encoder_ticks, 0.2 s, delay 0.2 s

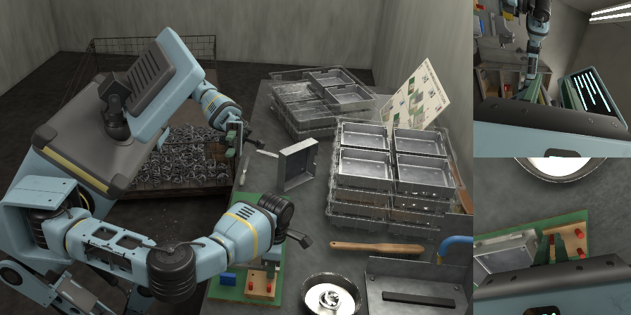R joints 127 23 -94 83 -88 88 -122, 581 -103 49, 0 -1 -100, 4 -100 1, 11. L joints -49 101 68 125 28 52 -36, 409 181 243, 4 -95 31, -3 31 95, 40. Torso joints 274. Base. Camera 662 -1001 989, -16 82 -54, 98 19 0
3496,2306,984,2995,1047,3052,661,11,1491,3192,2822,3472,2370,2635,1637,40,274,0,0,2048

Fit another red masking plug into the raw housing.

3515,2305,996,2994,1062,3073,662,0,1491,3191,2822,3472,2370,2635,1637,40,274,0,0,2048
